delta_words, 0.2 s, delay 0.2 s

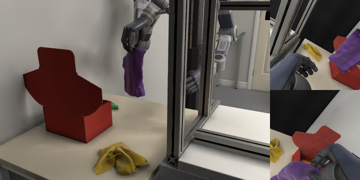R -13 221 1093, -17 98 -12, -80 -21 -56, 3, tips 15 40 122, 21 58 124, 4 59 124, -13 55 122, -28 57 110. L 174 389 1149, -92 38 9, 9 0 100, 50, tips 15 -14 124, 21 -79 125, 4 -79 125, -13 -80 122, -28 -81 110. Base. Camera 549, -1 34 94, 100 3 0

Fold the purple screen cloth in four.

R right 4 down 26 away 37 tipaway 1 ccw 7 tipright 1 close 3t501501500i500499500m500500501r500500500l500501500 L right 8 down 3 near 5 open 1t500500500i500500500m500500500r500500500l500500500 B500500500
